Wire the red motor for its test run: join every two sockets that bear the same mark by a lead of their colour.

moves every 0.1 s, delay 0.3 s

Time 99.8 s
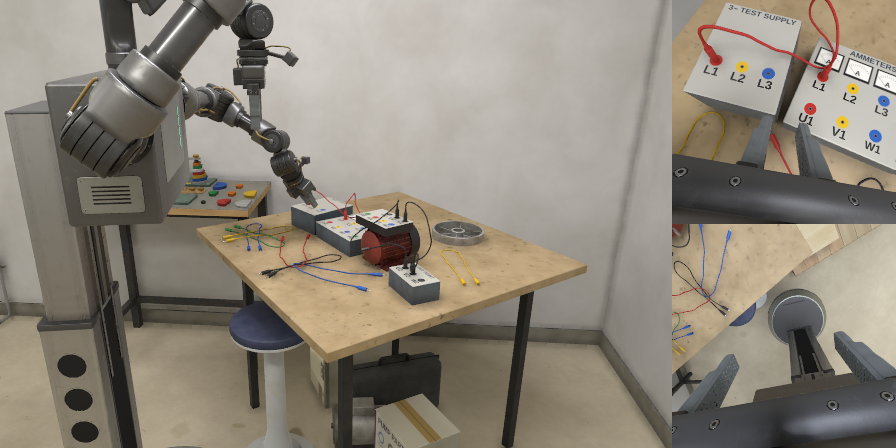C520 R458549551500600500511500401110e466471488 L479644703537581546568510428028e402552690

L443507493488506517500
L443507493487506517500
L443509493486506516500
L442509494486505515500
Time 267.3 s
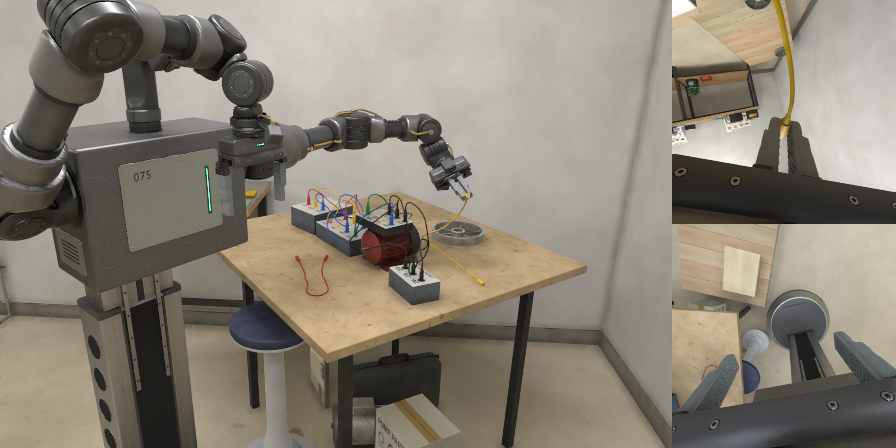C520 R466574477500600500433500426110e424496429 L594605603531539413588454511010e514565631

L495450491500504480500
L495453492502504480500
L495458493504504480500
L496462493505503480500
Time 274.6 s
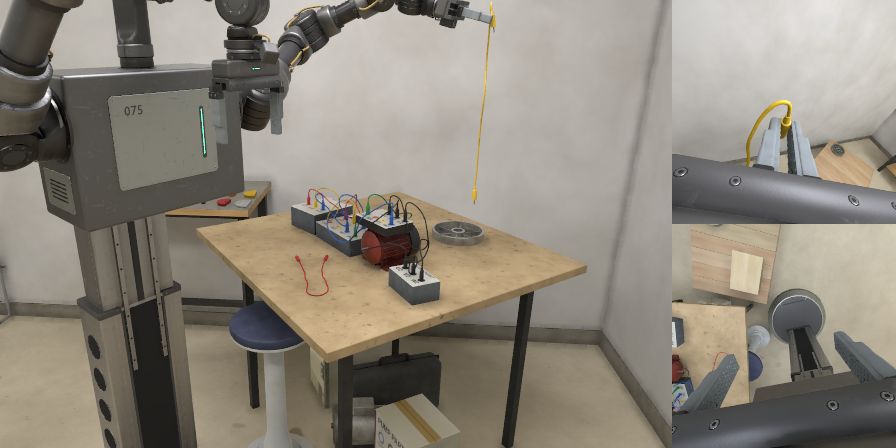C520 R466542477500600500433500426110e423464429 L599491597584526453451500413010e482499639

hold
L500498499
hold
hold
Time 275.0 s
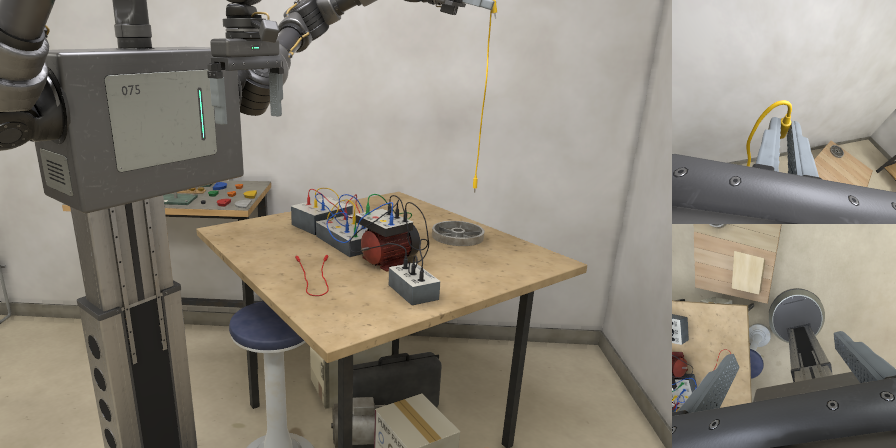C520 R466534477500600500433500426110e424456429 L599484597584526453452500413010e482491640

R500499500
hold
hold
hold
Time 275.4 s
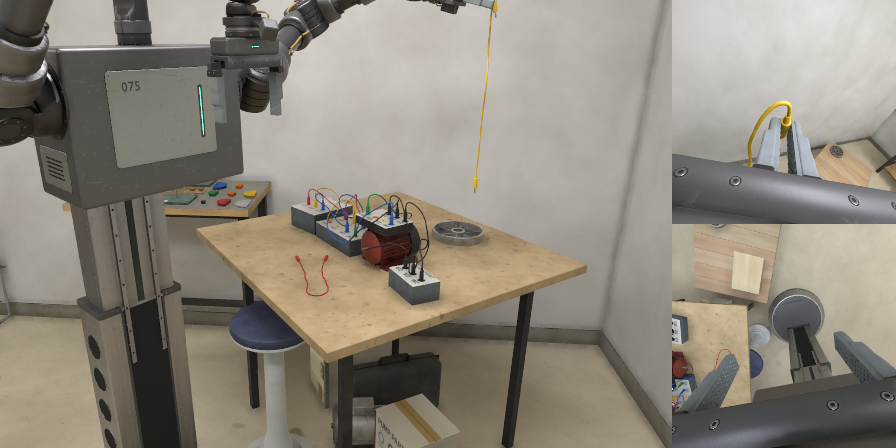C520 R466534477500600500433500426110e424456429 L599484597584526453451500413010e482491640

B500500502
B500500509
B500500520
L499499502 B500500533
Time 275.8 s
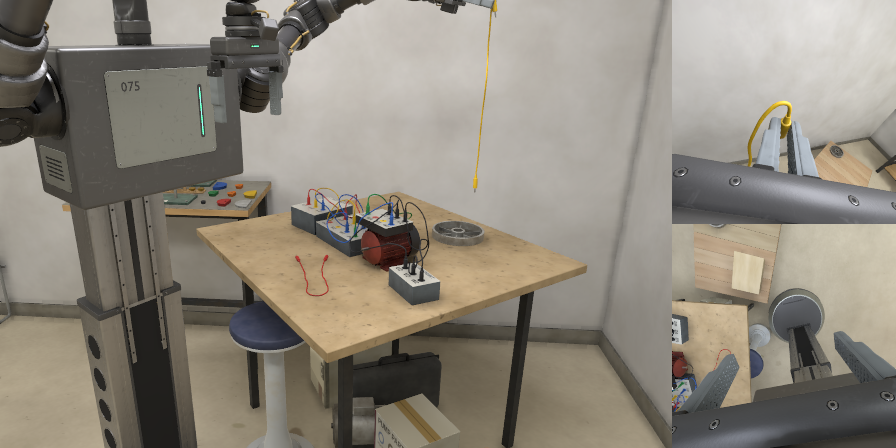C520 R466534477500600500433500426110e424456429 L599483597584526453451500413010e482490640

B500500544
L498500504 B500500554
R500499502 B500500562
B500500569
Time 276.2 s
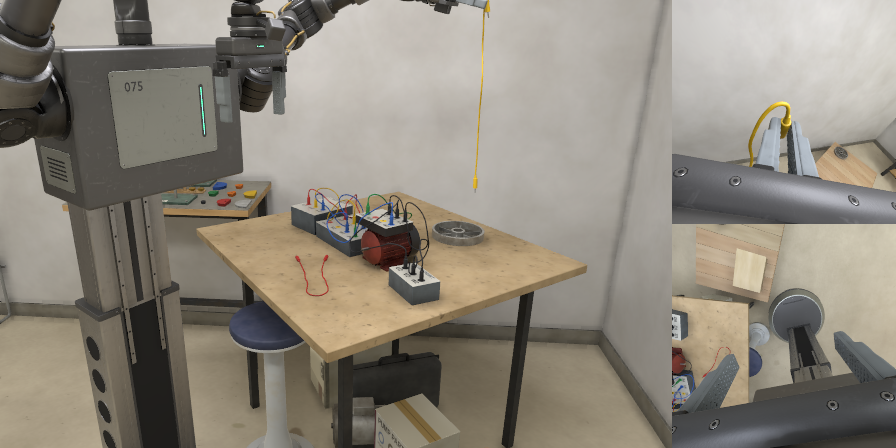C520 R468534480500600500437500422110e429456430 L595483606587526457456500410010e476490644

L499499500 B500500576
R499500500 B500500581
L498499501 B500500582
B500500583
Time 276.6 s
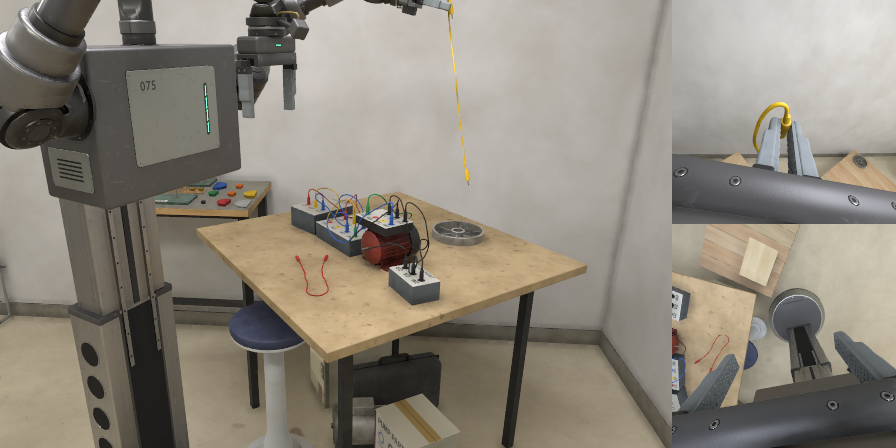C520 R474534493500600500451500413110e443456437 L577484639593526473472500404010e454491655

B500500583
B499500580
B499500577
B500500571
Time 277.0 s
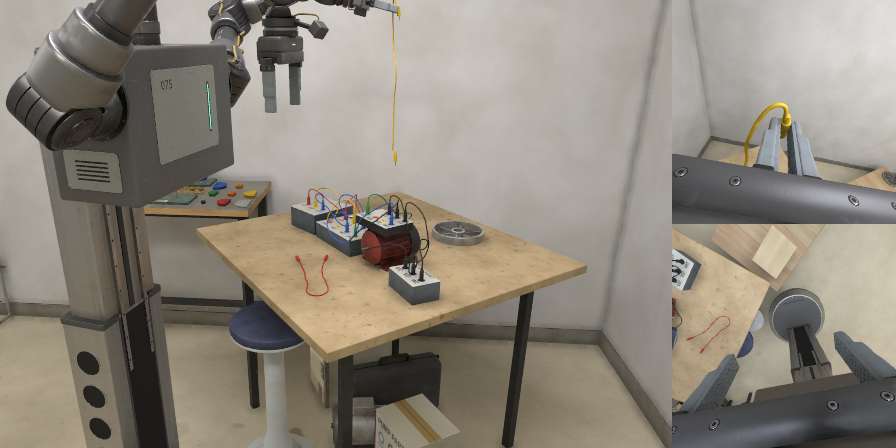C520 R478534512500600500473500404110e462456450 L544484678596526495495500400010e420491664

B500500564
B500500555
R501500498 L502500498 B500500545
B500500535
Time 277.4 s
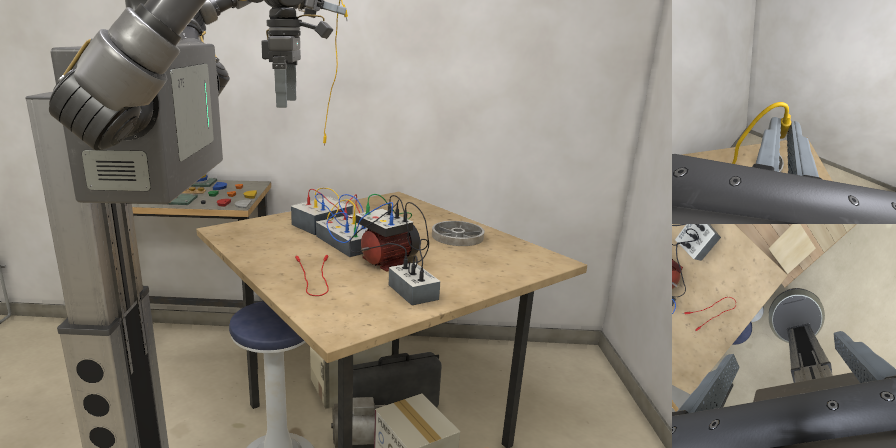C520 R477534529500600500495500400110e475456465 L505483706595526516517500401010e388491665

L503499498 B500500523
L502499498 B500500511
R501500498 L503499498
hold
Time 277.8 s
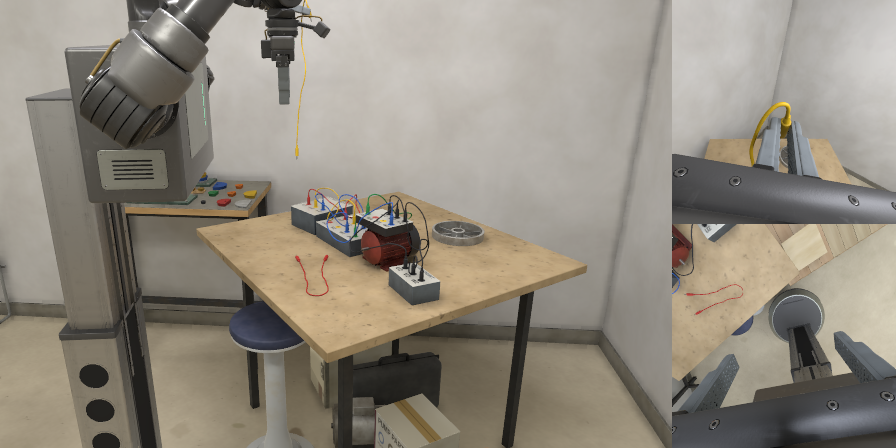C520 R475534540500600500509500400110e482456476 L478484719592526529530500405010e368491662

hold
hold
hold
hold
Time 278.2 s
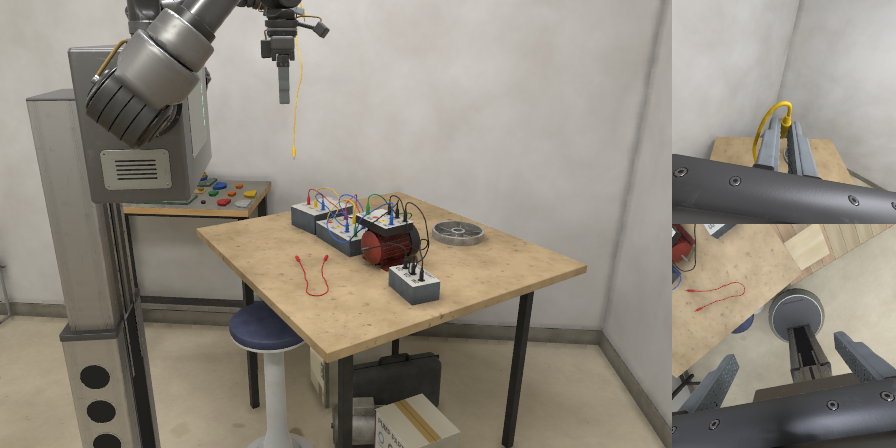C520 R475534541500600500511500401110e483456478 L475484720591526531532500405010e365490662

hold
hold
hold
hold
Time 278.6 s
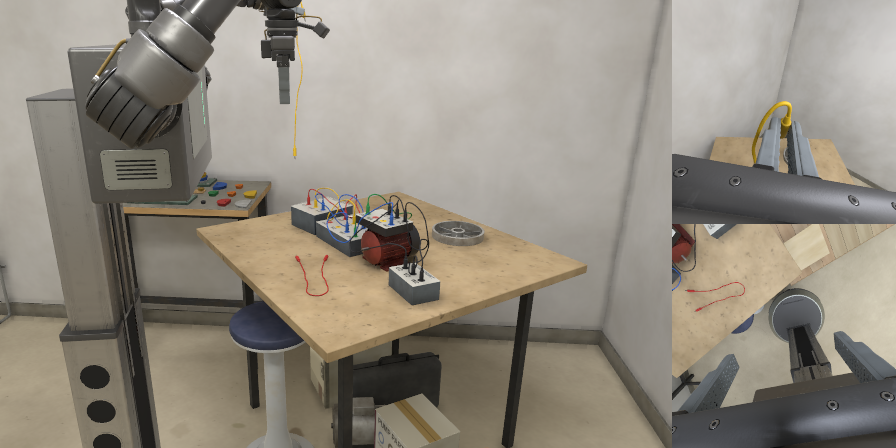C520 R475534541500600500511500401110e483456478 L475483720591526531532500405010e366490662

hold
hold
hold
hold
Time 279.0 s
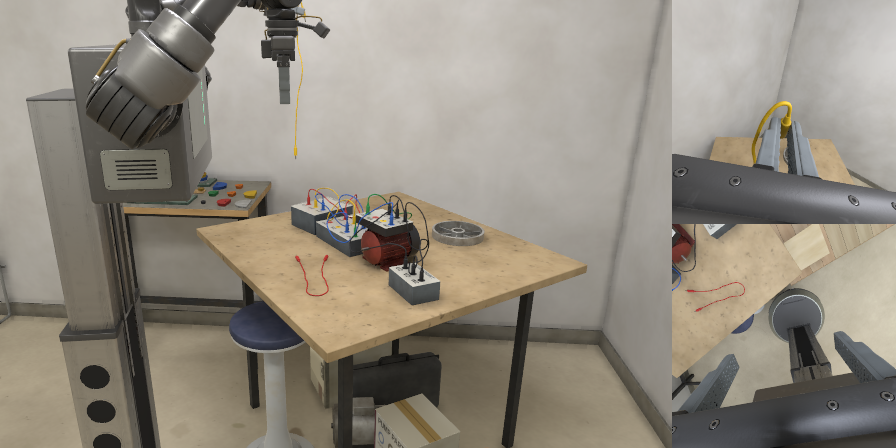C520 R475534541500600500510500401110e483456478 L476483720591526531532500405010e366490662

hold
hold
hold
hold
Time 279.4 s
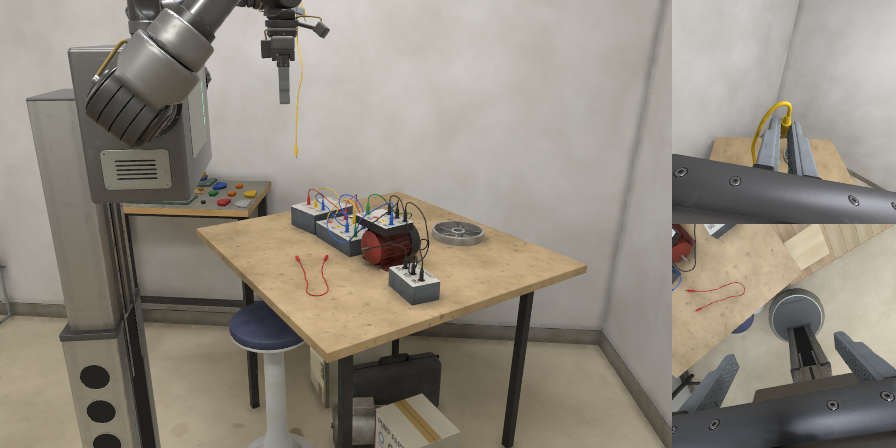C520 R475534541500600500510500401110e483456478 L475483720591526531532500405010e366490662

hold
hold
hold
hold
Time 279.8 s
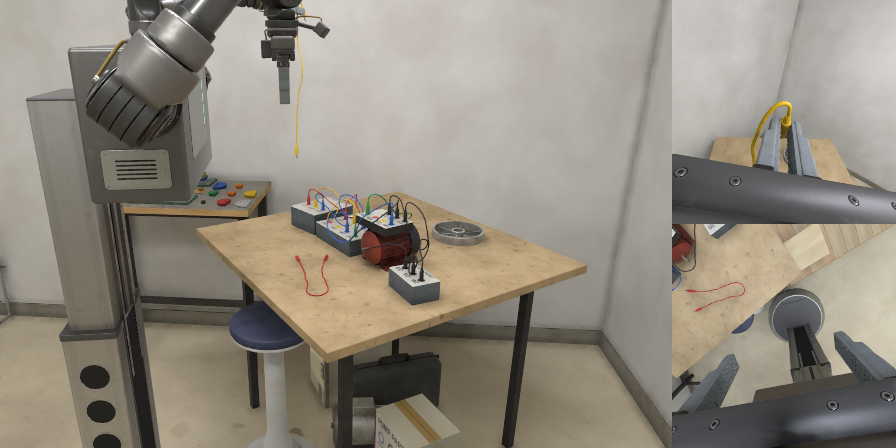C520 R475534541500600500511500401110e483456478 L475483720591526531532500405010e366490662

hold
hold
hold
hold
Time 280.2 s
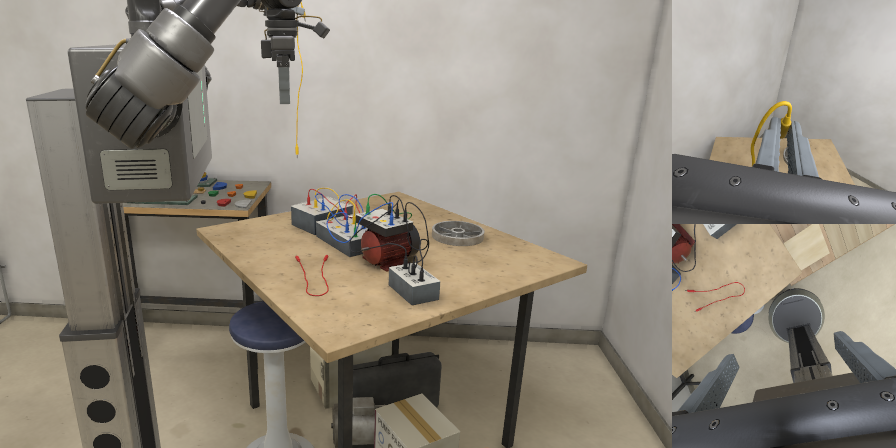C520 R475534541500600500511500401110e483456478 L475483720591526531532500405010e366490662

hold
hold
hold
hold
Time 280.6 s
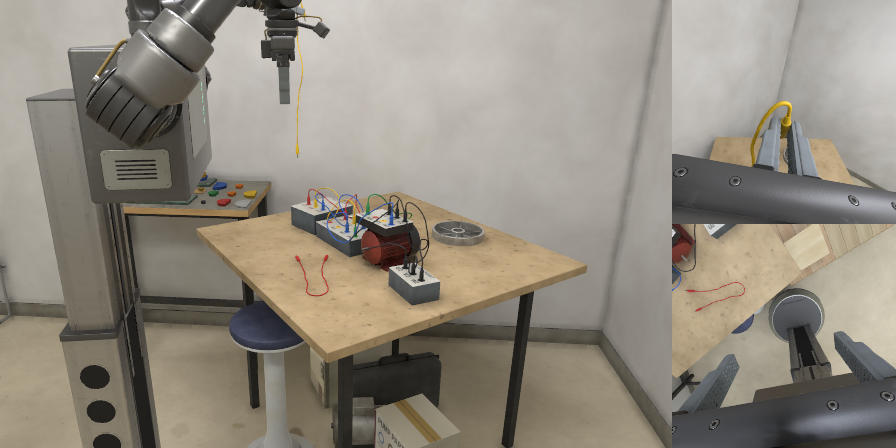C520 R475534541500600500511500401110e483456478 L475483720591526531532500405010e366490662

hold
hold
hold
hold
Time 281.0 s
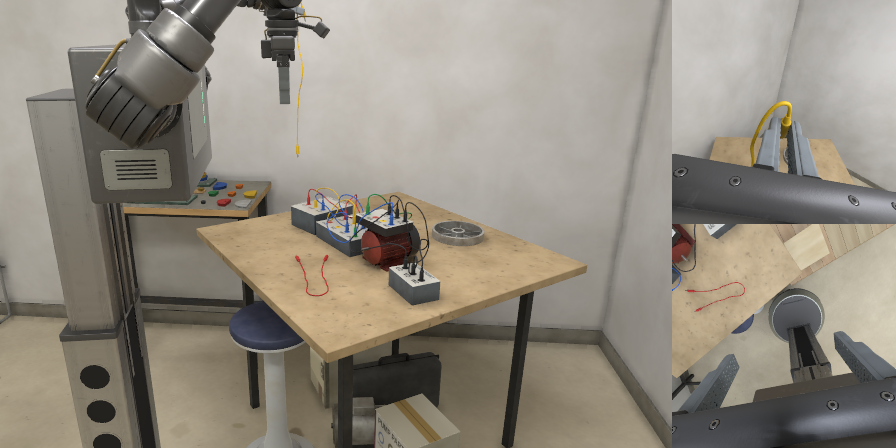C520 R475534541500600500511500401110e483456478 L475483720591526531532500405010e366490662

hold
hold
hold
hold
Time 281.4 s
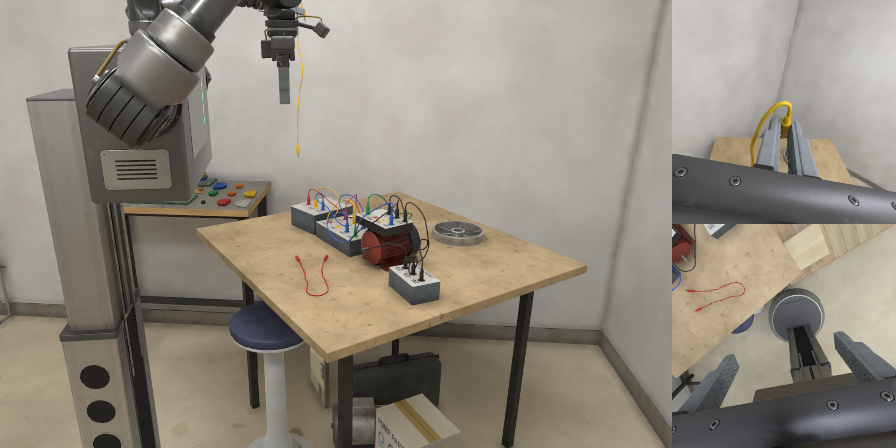C520 R475534541500600500510500401110e483456478 L475483720591526531532500405010e366490662

hold
hold
hold
hold
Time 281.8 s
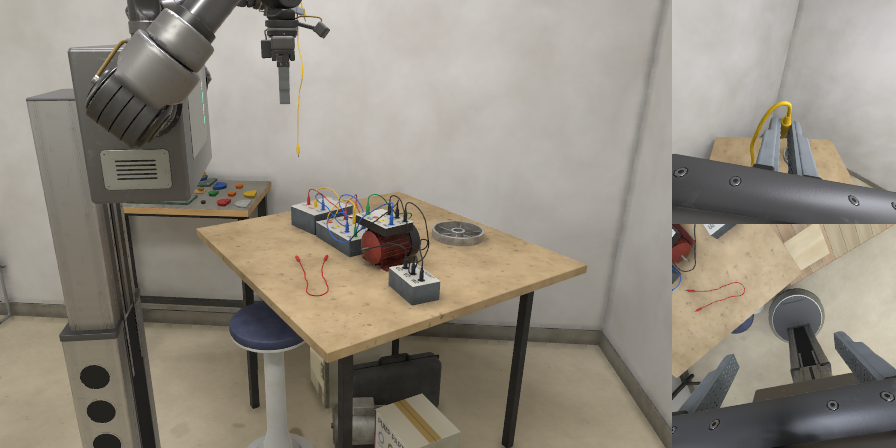C520 R475534541500600500510500401110e483456478 L475483720591526531532500405010e366490662

hold
hold
hold
hold
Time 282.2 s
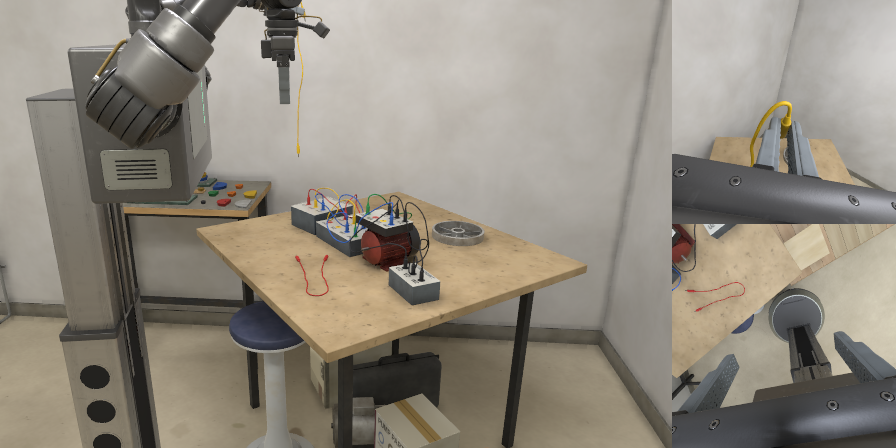C520 R475534541500600500510500401110e483456478 L475483720591526531532500405010e366490662

hold
hold
L492513492500505503500
L484527484501511506500
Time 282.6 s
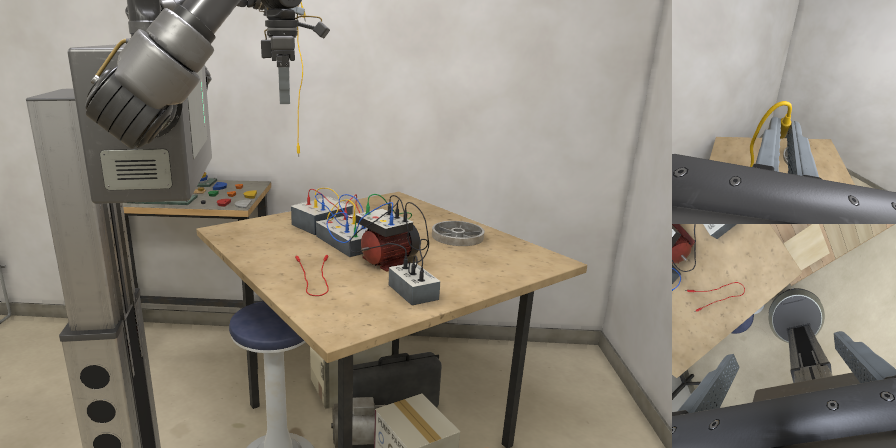C520 R475534541500600500511500401110e483456478 L475483720591526531532500405010e366490662

L476539478501516509500
L472542477501518510500
L471545475500519510500
L471545475501519510500
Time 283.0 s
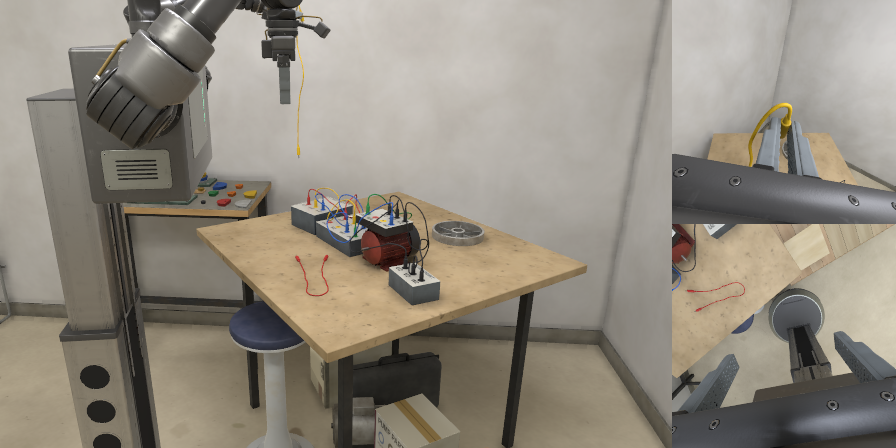C520 R475534541500600500511500401110e483456478 L473488717592529525526501404010e363492661

L472546474501519511500
L472545474501519511500
L471546474501519511500
L470546475501518510500
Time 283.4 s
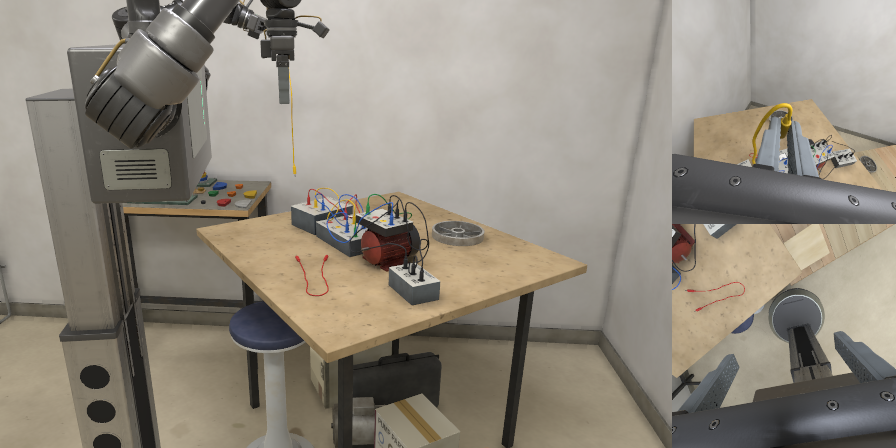C520 R475534541500600500511500401110e483456478 L462505708591540504502504400010e356496658

L471548477500517510500
L472549478500516510500
L476552481500512509500
L481552485501508507500
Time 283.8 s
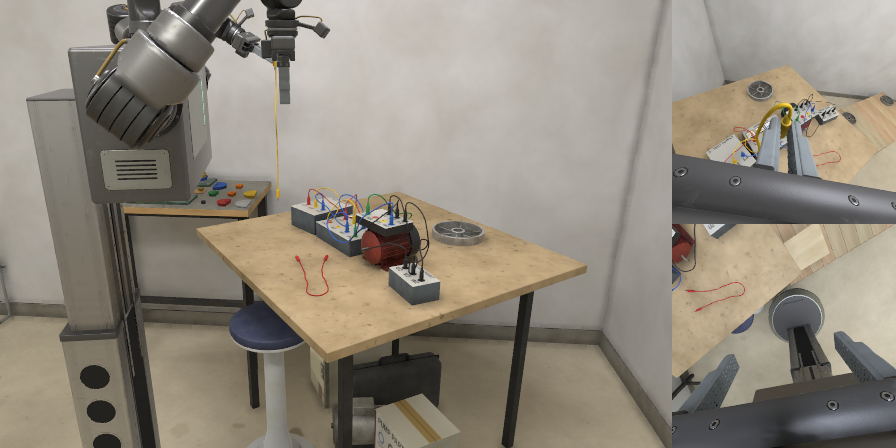C520 R475534541500600500510500401110e483456478 L451523698583553483477505403010e352494654

L486553490501503505500
L490552494501500504500e495517504
L494552496500496502500e494524505
L497551499500494502500e493526505
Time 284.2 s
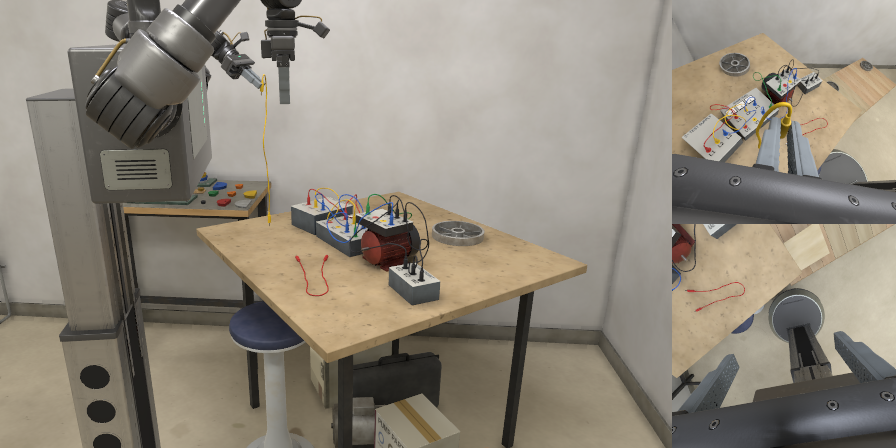C520 R475534541500600500511500401110e483456478 L442543691573561469460501408010e352492653

L500550501500491501500e493527504
L504550501500490500500
L510549501500488499500
L517549500501487499500
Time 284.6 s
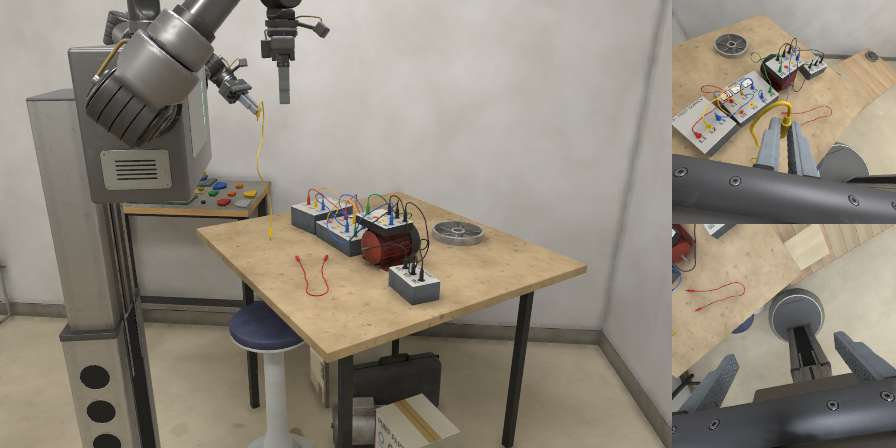C520 R475534541500600500511500401110e483456478 L439563689572564472463500407010e350500655

L527547500501484498500
L535544500501482497500
L543539500501481495500e510543512
L547536500501480495500e515544512
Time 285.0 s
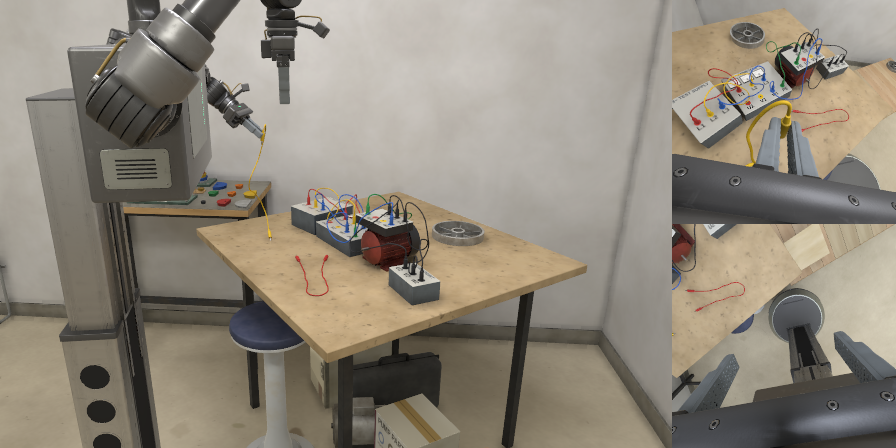C520 R475534541500600500511500401110e483456478 L442583689575563483478500403010e348513657

L549535499501480495500
L547534499501480495500
L537527500501484496500
L528520500501488497500
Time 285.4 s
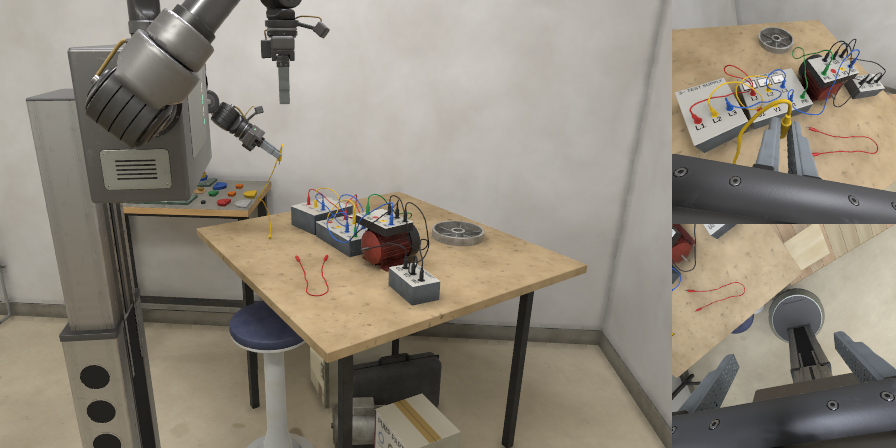C520 R475534541500600500510500401110e483456477 L458599690581559502502502400010e352529661

L521515500501491498500e519519507
L519513501501492498500e526503513
L519512502501492498500e552474527
L520515501501492498500e579460535
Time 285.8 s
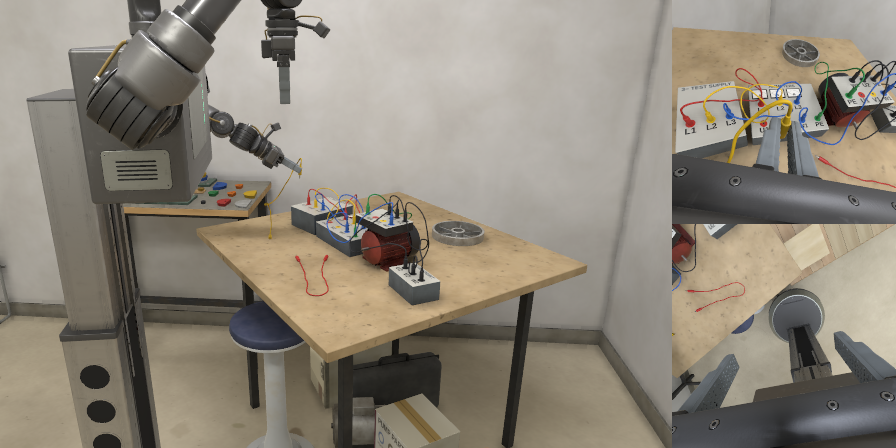C520 R475534541500600500510500401110e483456477 L473610690581555521524502403010e362541667

L522518497500491498500e583473528
L524519497500490497500e575494516
L523518499500490497500
L527523500501487497500
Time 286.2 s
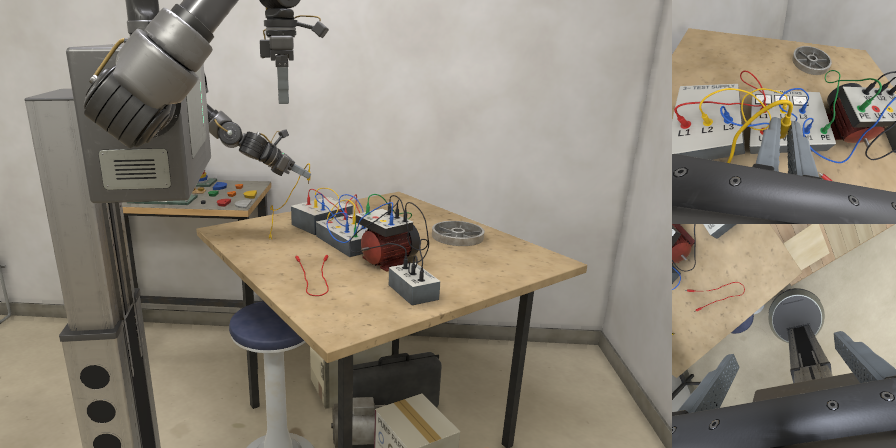C520 R475534541500600500511500401110e483456478 L480615691580552530534502406010e380534676

L532532500501483497500e576531495
L535541498501480497500e569542488
L532546499501479499500e552548483
L525541500501481500500e535542483
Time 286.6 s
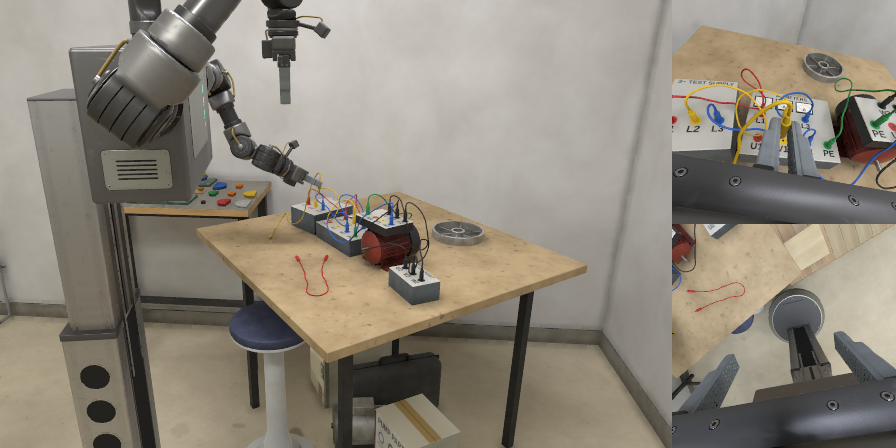C520 R475534541500600500510500401110e483456478 L490623690577549541547501412010e408535680

L517533500500484500500e523534485
L509520500500489500500
hold
hold
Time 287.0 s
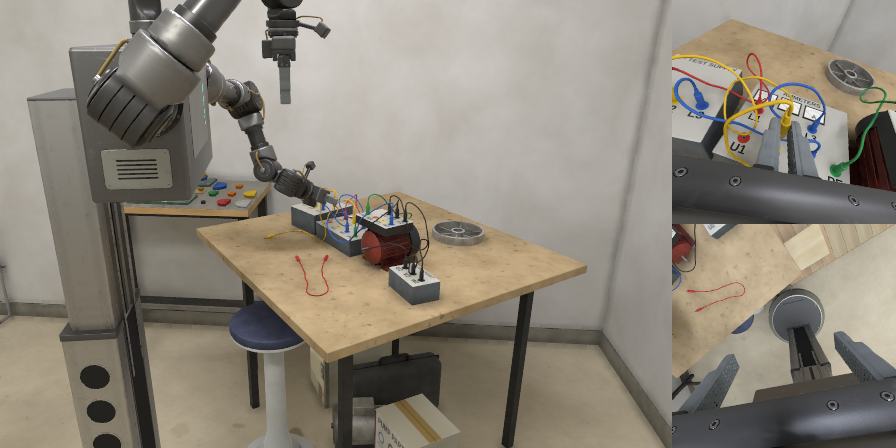C520 R476534541500600500510500401110e483456478 L502640690565547560568500427010e430551675

hold
hold
L500500500
hold
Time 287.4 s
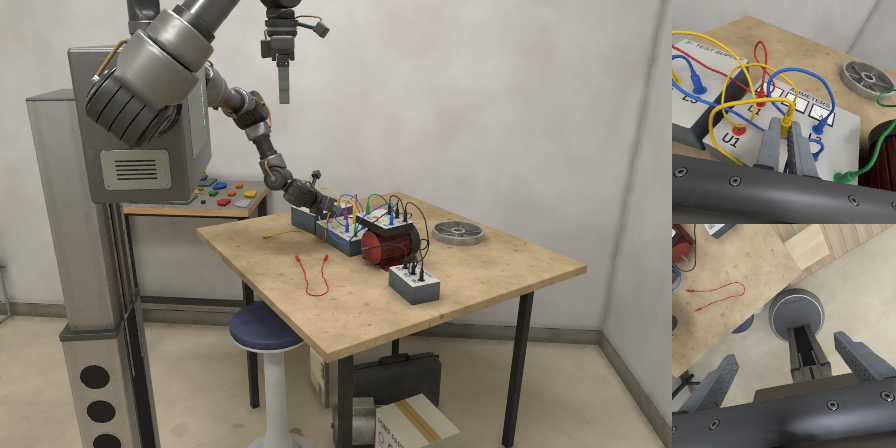C520 R475534541500600500511500401110e483456478 L504645690559547566575500434010e434557672

hold
hold
hold
hold
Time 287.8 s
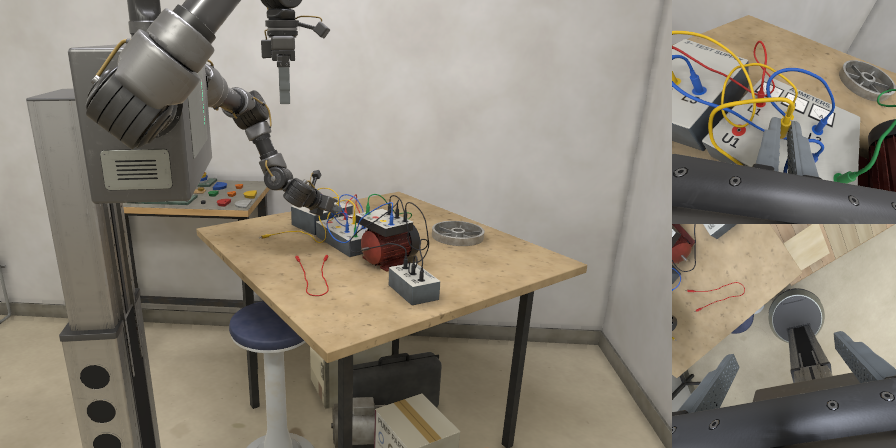C520 R475534541500600500510500401110e483456478 L505645690559547566575500433010e434557672

hold
hold
L499510503
L498520506
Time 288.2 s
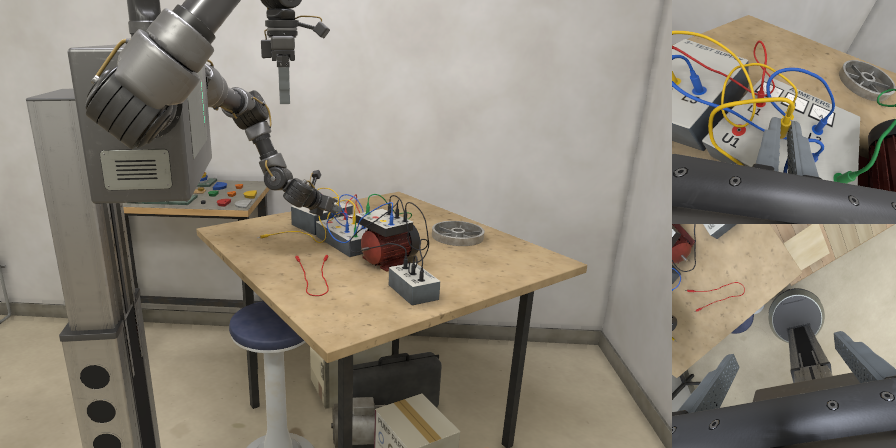C520 R475534541500600500510500401110e483456478 L505645690559547566575500433010e434557672

L499522505
L500515502
L501509500
L501507500
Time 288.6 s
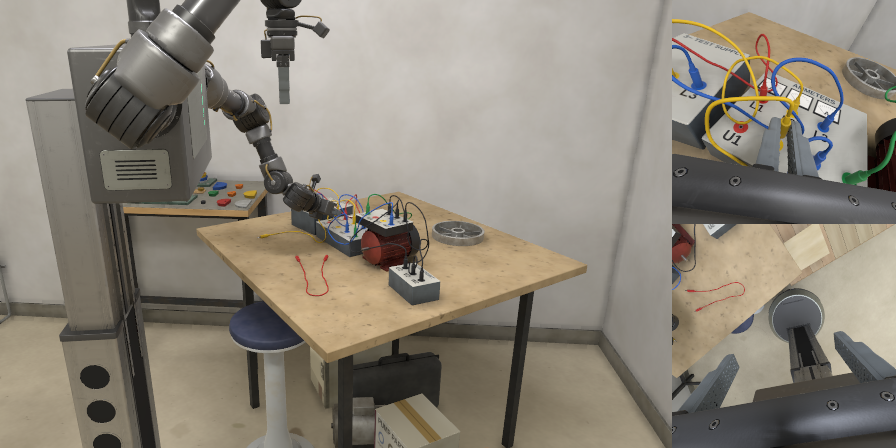C520 R475534541500600500511500401110e483456478 L504650692559547566575500433010e435559671

L501505501
L501505501
L501508500
L500511499
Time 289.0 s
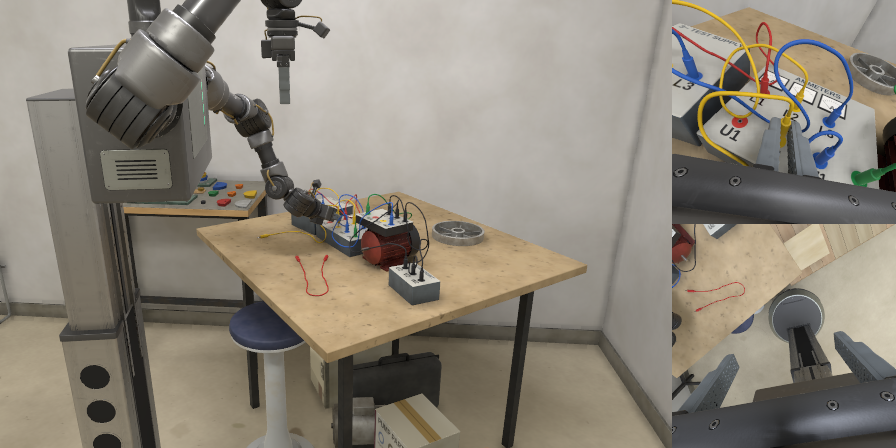C520 R475534541500600500510500401110e483456478 L505654692559547566575500433010e436563670

L500516500
L500518500
L500516500
hold
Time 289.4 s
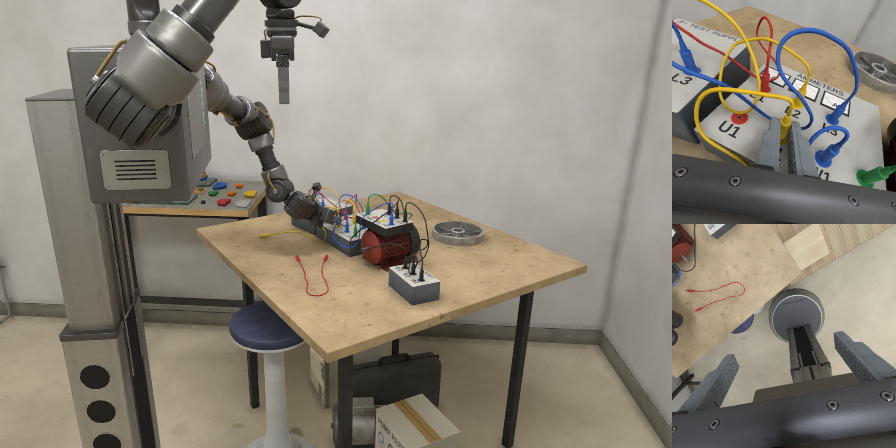C520 R475534541500600500511500401110e483456478 L505656692559546566575500434010e437565668

hold
hold
hold
L500506500497501503500
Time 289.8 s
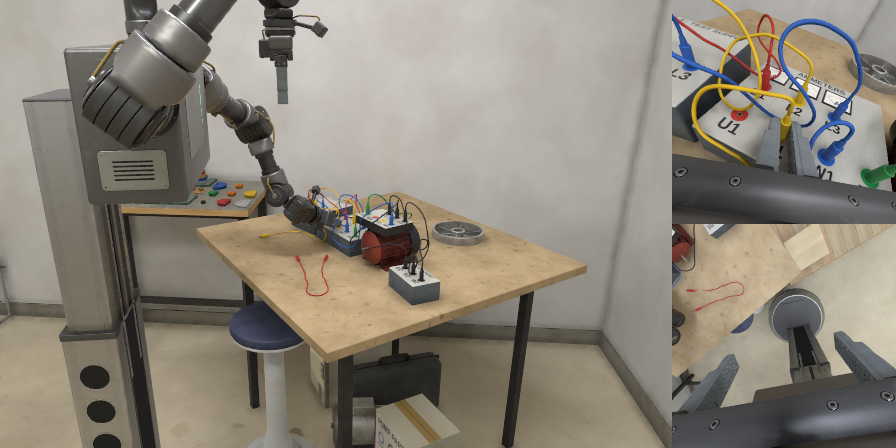C520 R474534540500600501511501401110e483456478 L505658692559544567575500434010e438568666

L500500500497501503516
L500499500
hold
hold
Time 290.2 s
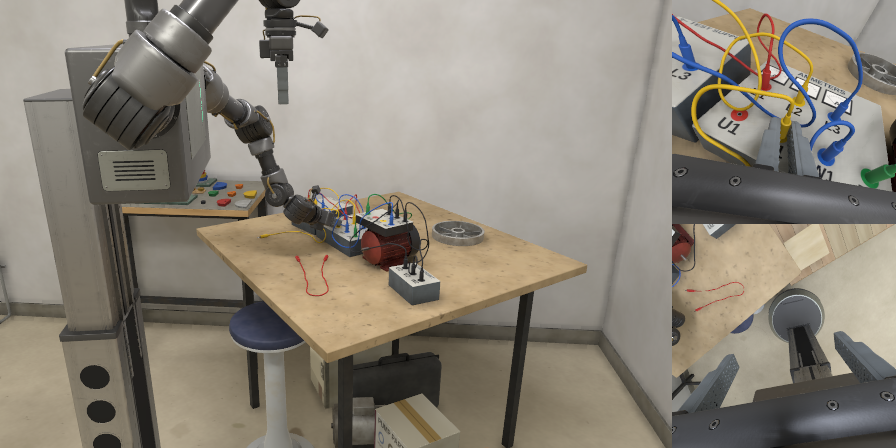C520 R475534540500600500511500401110e483456478 L505658692559545567575500434010e438568667

L499495497
L492484490
L486470484500502501500
L485456484501505503500
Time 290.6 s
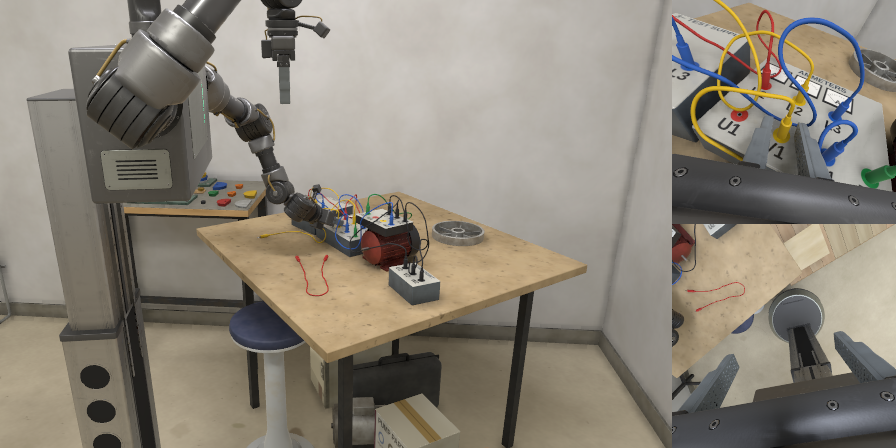C520 R475534541500600500510500401110e483456477 L505657692559547566575500433026e437566668

L490446488502510506503
L496441494502514508503
L499444499502517510503
L499456505501517512500
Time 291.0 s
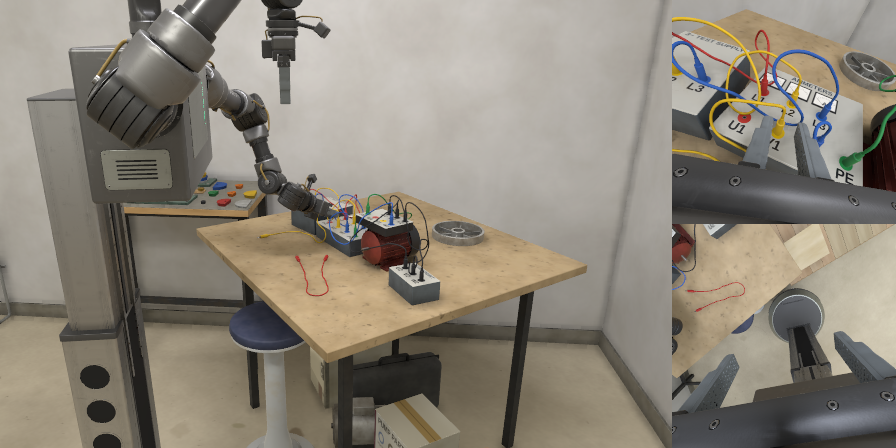C520 R475534541500600500510500401110e483456478 L500645687560548564572502430026e433558672

L495472509500516514500
L489492513498514516500
L483509515496512518500
L476526517494510519500
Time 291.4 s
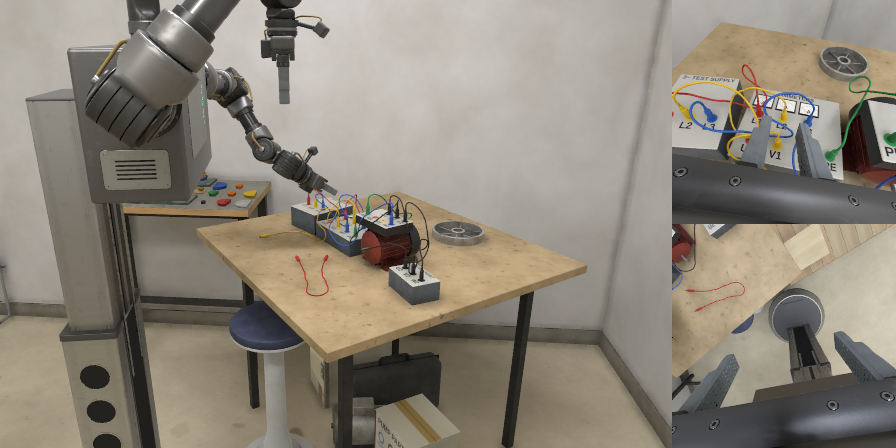C520 R475534541500600500510500401110e483456478 L499626687565556551554513417029e418540679

L470538518493507520500
L465546519492504519500
L462546518491502519500
L458540516490500519500
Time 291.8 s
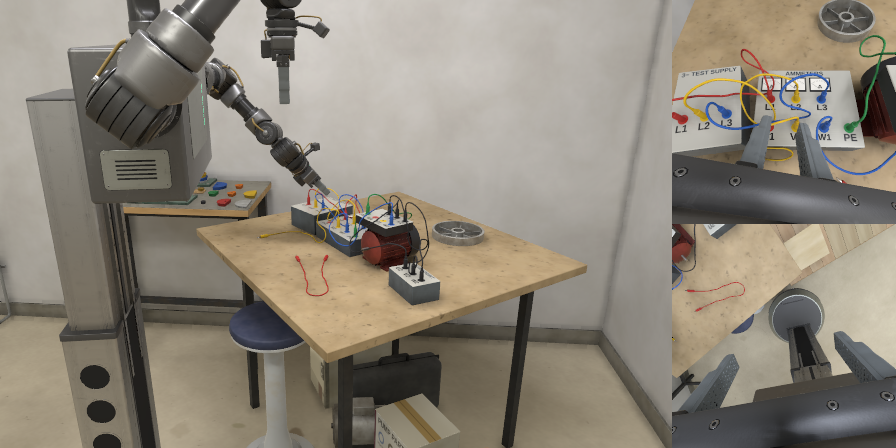C520 R475534541500600500510500401110e483456478 L492631693557573538537519409029e408534680

L456529514490498519500
L453517513489495518500
L452508511489493517500
L453504509488492517500
